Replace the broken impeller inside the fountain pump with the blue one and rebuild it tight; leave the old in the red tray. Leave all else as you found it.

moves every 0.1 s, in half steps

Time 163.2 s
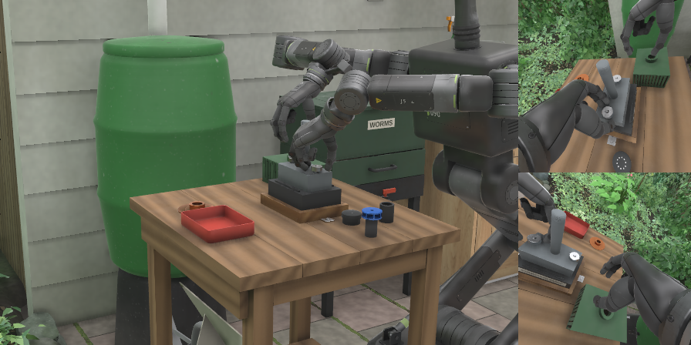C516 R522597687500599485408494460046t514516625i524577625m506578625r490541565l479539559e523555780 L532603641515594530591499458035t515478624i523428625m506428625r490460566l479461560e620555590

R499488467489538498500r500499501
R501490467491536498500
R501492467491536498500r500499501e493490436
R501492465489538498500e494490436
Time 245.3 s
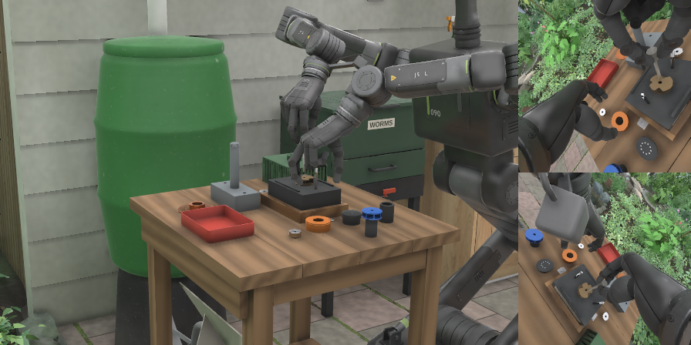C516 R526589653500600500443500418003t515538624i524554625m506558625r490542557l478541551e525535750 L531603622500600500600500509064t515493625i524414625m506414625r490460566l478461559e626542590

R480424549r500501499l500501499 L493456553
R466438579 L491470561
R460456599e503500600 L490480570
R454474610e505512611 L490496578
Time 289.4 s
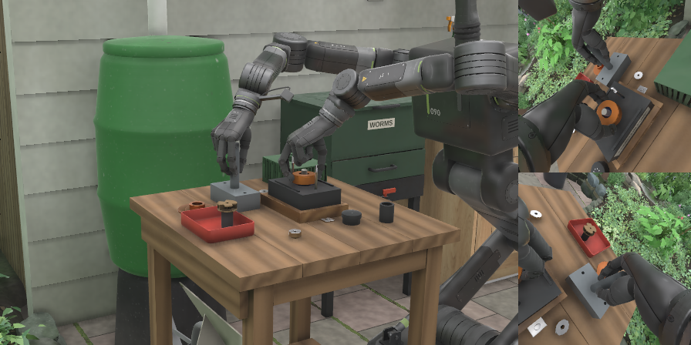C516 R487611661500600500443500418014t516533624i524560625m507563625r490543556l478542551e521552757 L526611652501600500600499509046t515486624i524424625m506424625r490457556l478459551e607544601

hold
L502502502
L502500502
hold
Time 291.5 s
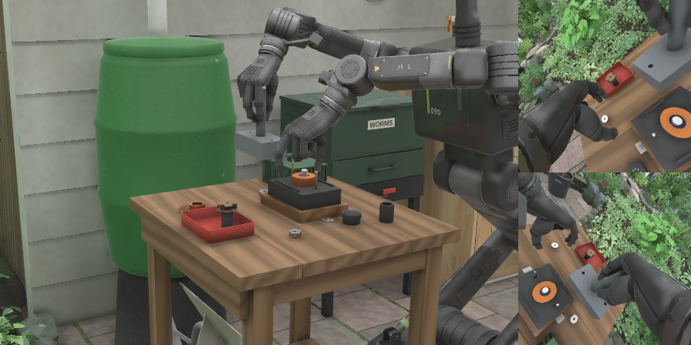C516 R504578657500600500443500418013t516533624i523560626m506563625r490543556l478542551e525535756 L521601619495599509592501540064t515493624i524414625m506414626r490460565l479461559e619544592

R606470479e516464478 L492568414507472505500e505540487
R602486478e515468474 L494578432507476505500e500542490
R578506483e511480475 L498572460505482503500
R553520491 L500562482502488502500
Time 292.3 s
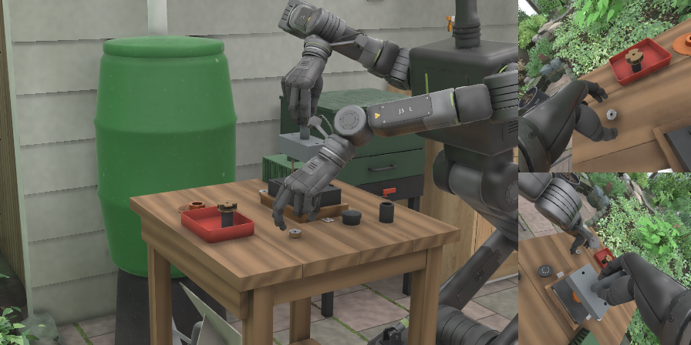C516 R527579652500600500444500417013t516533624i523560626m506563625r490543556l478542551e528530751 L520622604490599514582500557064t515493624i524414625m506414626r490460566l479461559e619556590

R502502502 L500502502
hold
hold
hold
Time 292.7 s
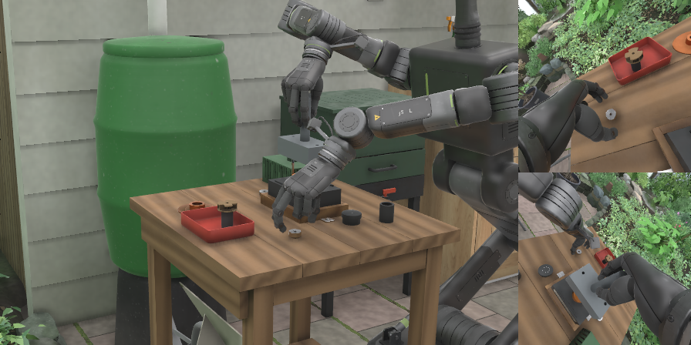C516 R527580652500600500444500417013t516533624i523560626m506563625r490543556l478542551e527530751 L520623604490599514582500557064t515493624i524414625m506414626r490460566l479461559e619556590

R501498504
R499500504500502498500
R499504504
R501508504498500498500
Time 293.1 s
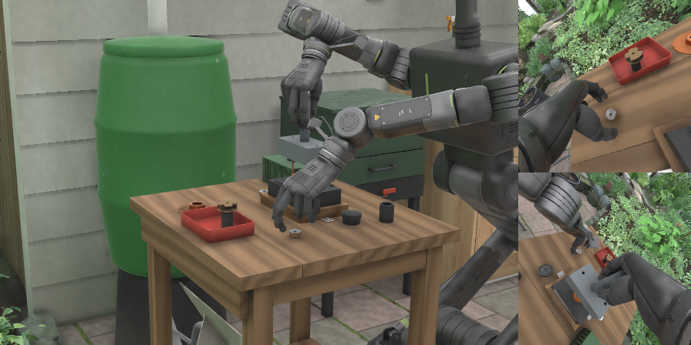C516 R526581652501600500443500418013t516533624i523560626m506563625r490543556l478542551e527531751 L520623604490599514582500557064t515493624i524414625m506414626r490460566l479461559e619556590

R503510503
R503510503
R500508502
R500508502
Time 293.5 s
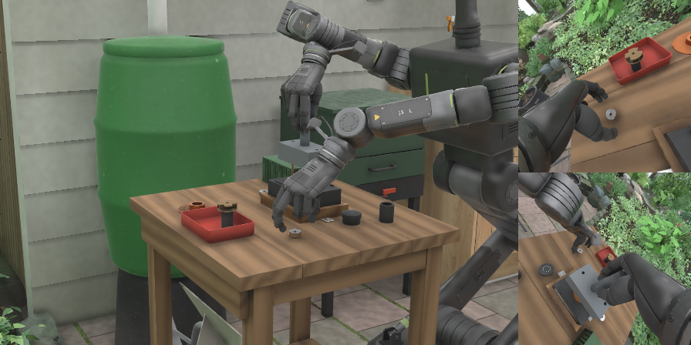C516 R527583652501600499444500417013t516533624i523560626m506563625r490543556l478542551e526532752 L520623604490599514582500557064t515493624i524414625m506414626r490460566l479461559e619556590

R500508502
R503510503
R503510503
R502510502
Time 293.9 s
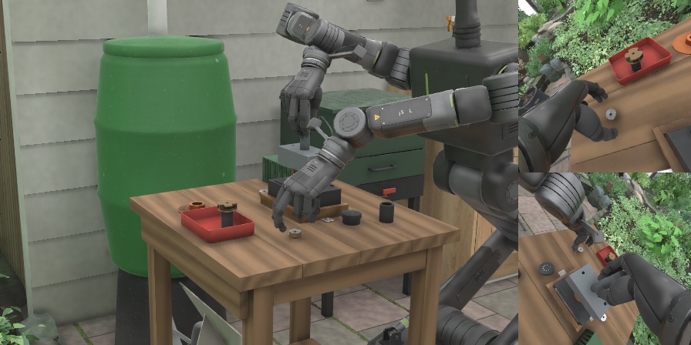C516 R527585652501600499444500417013t516533624i523560626m506563625r490543556l478542551e526533752 L520623604490599514582500557064t515493624i524414625m506414626r490460566l479461559e619556590

R500510502
R500512502t501520493i498489496
R500512502
R500508502
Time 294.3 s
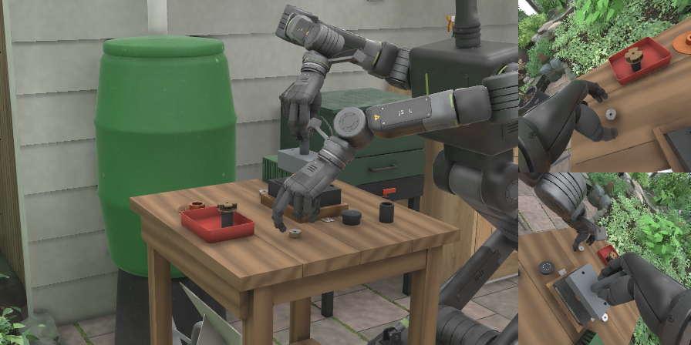C516 R526588652501600499444500417013t515533624i523560626m506563625r490543556l478542551e526534751 L520623604490599514582500557064t515493624i524414625m506414626r490460566l479461559e619556590

R502508502
R502508502
R502510502
R500510502e500502498
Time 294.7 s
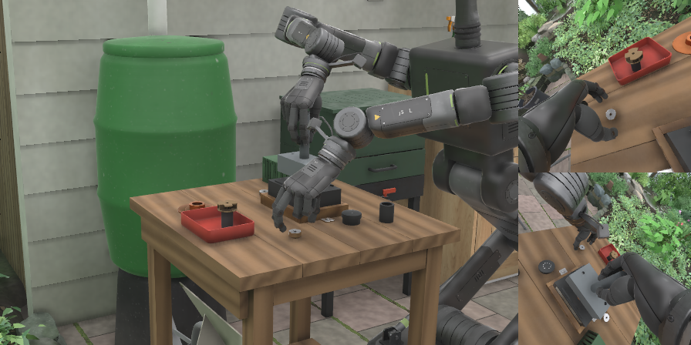C516 R527591652501600499444500417013t515533624i523560626m506563625r490543556l478542551e525536751 L520623604490599514582500557064t515493624i524414625m506414626r490460566l479461559e619556590

R500510502e500502498
R502508502e500502498
R503510503
R502508502
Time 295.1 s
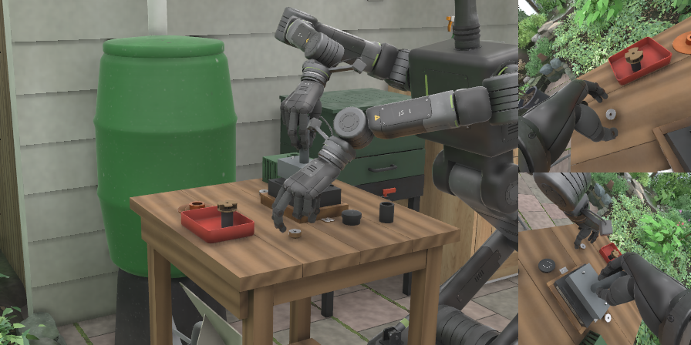C516 R527593652501600499444500417013t515533624i523560626m506563625r490543556l478542551e525536751 L520623604490599514582500557064t515493624i524414625m506414626r490460566l479461559e619557590

R500508502
R500508502
R500506502
R500504502
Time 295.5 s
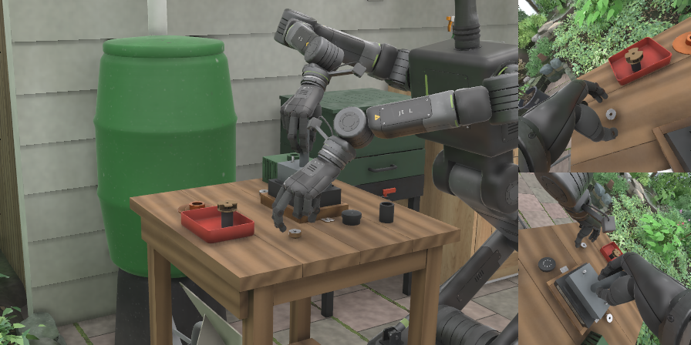C516 R526595652501600499444500417013t515533624i523560626m506563625r490543556l478542551e525537751 L520623604490599514582500557064t515493624i524414625m506414626r490460566l479461559e619556590

hold
hold
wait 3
R501498504
hold
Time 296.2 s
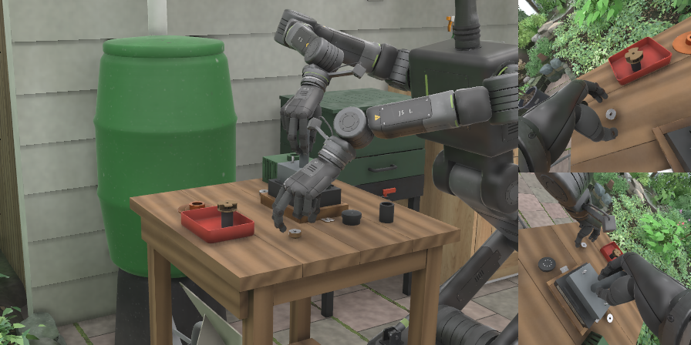C516 R526596652501600499444500417013t515533624i523560626m506563625r490543556l478542551e525537751 L520623604490599514582500557064t515493624i524414625m506414626r490460566l479461559e619556590

hold
Rt501519493 Lt500499500i500501500m500501500
Rt500509497i499495498m500495498 Lt500494500i500507500m500506500
Rt500499500i500501500m500500501 Lt500488500i500512500m500512500
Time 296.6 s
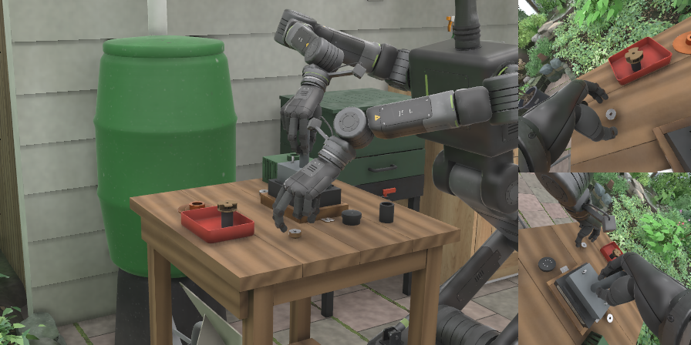C516 R527596652501600499444500417014t515532624i523560626m506563625r490543556l478542551e525537751 L520623604490599514582500557057t515490624i524419625m506418626r490460566l479461559e619556590

Rm500501500 Lt500488500i500511500m500512500
R499496504500498500500t500499500i500501500m500502500 Lt500491500i500505500m500506499
R501484504500500500500t500499500i500502500m500502499 Lt500497500i500503500m500503500
R500466502t500497500i500503500m500503500 Lt500501500i500501500m500501500
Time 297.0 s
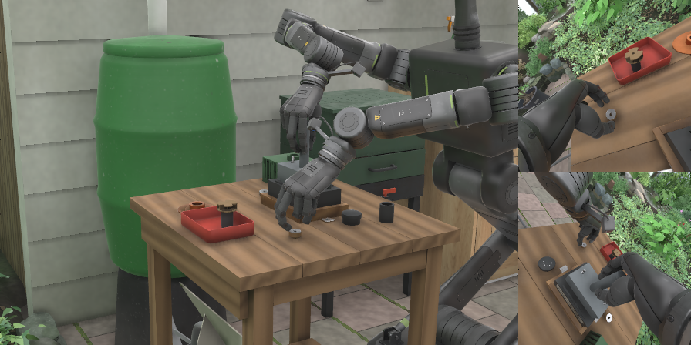C516 R526594652501600499444500417019t515530625i524564626m506565625r490543556l478542551e525537751 L519623604490599514582500557038t515480624i524427625m506427625r490460566l479461559e619557590

R502438502t500491500i499510499m500508500r500499502l501498502 Lt501496499i499504500m500504499r500500499
R502420502i500510499r500498506l501498506e513464505 Lt500499500i499500500m500501500r500500501
R502414502i500506500m500504500r500499504l500500504 Lt500499500m500499500r500500501
R500418502r500499502l500499503 Li500499500
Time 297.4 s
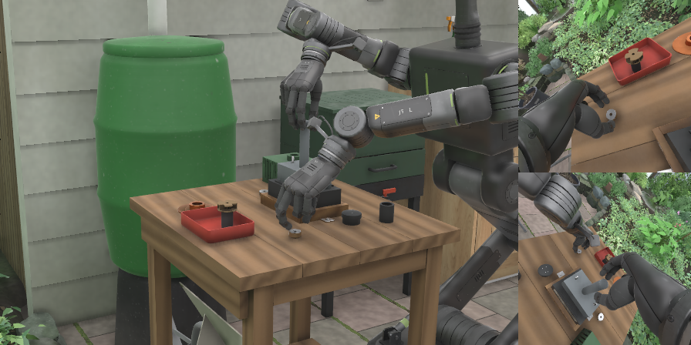C516 R526579652501600499444499417036t515522625i523573625m506573626r490541561l478540556e527531752 L520623604490599514582500557036t515479624i523428625m506428625r490460566l479461559e619556590

R492442512500500498500r500500502l500500502 Lm500499500
R480464523500498498500
R462500541499496496500r500500502l500500502
R450528556497494495500r500500502e484534561
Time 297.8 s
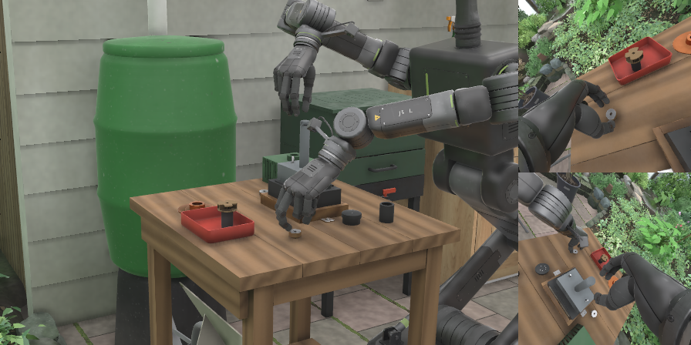C516 R521575657503600498445500416036t515522625i523573626m506573626r490541563l478539558e527530756 L520623604490599514582500557036t515479624i523428625m506427625r490460567l479461559e619556590

R444556565496494493500r500500502l500500502e483546573
R444570565496492493500r500500502l501500501
R449580560496490493500
R452588553494490493500r500499501
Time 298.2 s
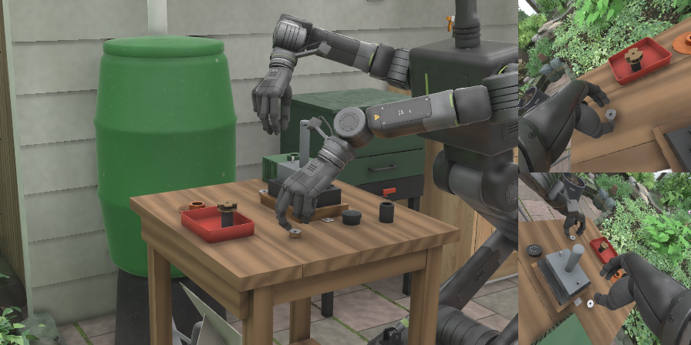C516 R510589669508600496450501413036t515522625i523573626m506572626r490541565l479539559e524541770 L519623604490599514582500557036t515479624i523428625m506427625r490460567l479461559e619556590

R461592545494492493500r500499501
R467598538496492493500e495558534
R477600527496492493500e496552521
R485598517497492495500
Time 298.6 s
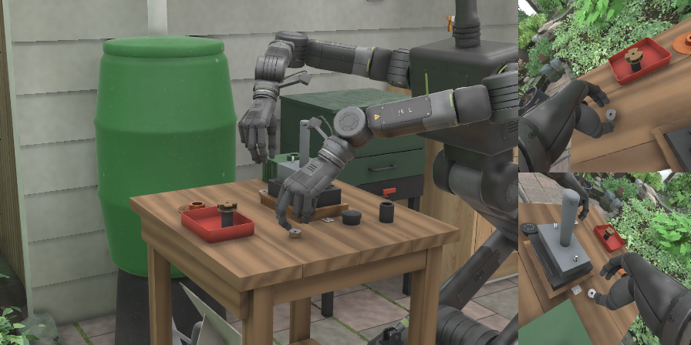C516 R505606676513599494455501411036t515522625i523573626m506572626r490540566l479539559e523553778 L519623604490599514582500557036t515479624i523428625m506427625r490460567l479461559e619556590

R492582510497494497500
R497564507
R500542502498498498500
R502528502
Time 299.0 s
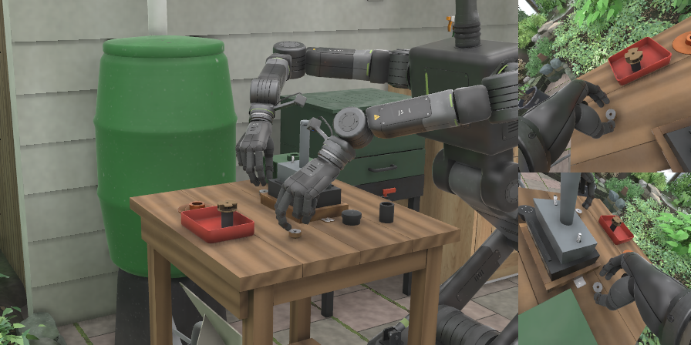C516 R504621677516599493458500409036t515522625i523573626m506572626r490540566l479539559e522560778 L519623604490599514582500557036t515479624i523428625m506427625r490460567l479461559e619556590

R502514500
R502508500
hold
hold
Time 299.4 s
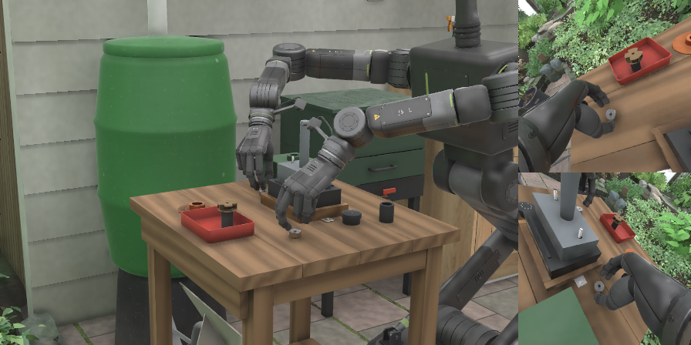C516 R503623677516598493458500409036t515522625i523573626m506572626r490540566l479539559e522562778 L519623604490599514582500557036t515479624i523428625m506427625r490460567l479461559e619556590

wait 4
R504496499
hold
hold
hold
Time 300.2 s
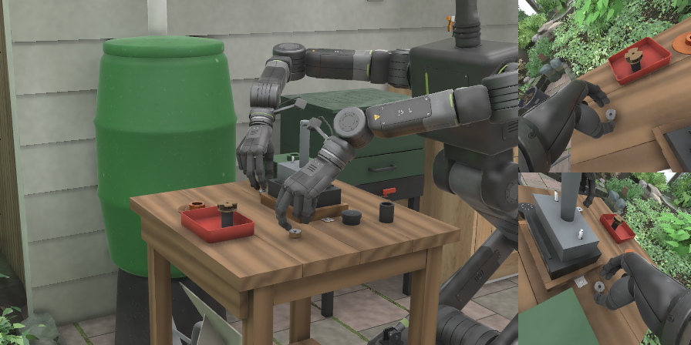C516 R504623677516598493458500409036t515522625i523573626m506572626r490540566l479539559e522561778 L519623604490599514582500557036t515479624i523428625m506427625r490460567l479461559e619556590

R502508500i500499500 L502506502m500501500
R500518500 L502516502
R500522500 L502522502
R500516500 L500518502
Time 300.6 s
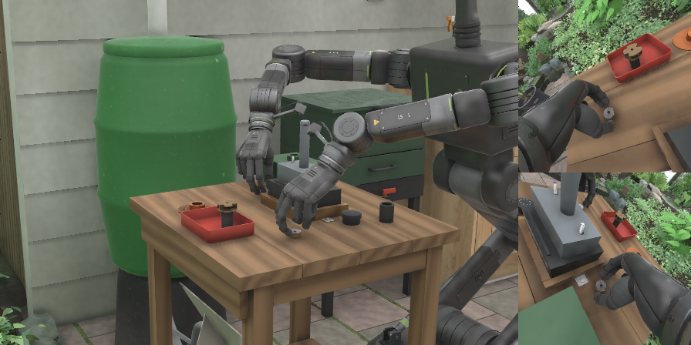C516 R503626676516598493458500409035t515522625i523572626m506572626r490540566l479539559e522563778 L520626604490599514582500557035t515479624i523428625m506428625r490460567l479461559e619557590

R502512500 L500512502
R502508502 L502506502
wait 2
L502498500
hold
